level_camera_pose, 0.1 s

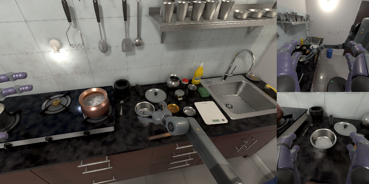R 83 677 591, -38 47 80, 90 0 43, 151, tips 22 -91 174, 22 92 174, -22 91 174, -22 -91 174. L -315 241 237, 96 11 27, 27 -4 -96, 151, tips 22 88 176, 22 -88 176, -22 -88 176, -22 88 176. Camera 826, 0 66 75, 100 0 0
R521669398462547580590500543151t500500500i500500500m500500500r500500500 L421560309596511527527496404151t500500500i500500500m500500500r500500500

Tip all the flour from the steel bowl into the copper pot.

R522663396462547580590500543151t500499500r500499500
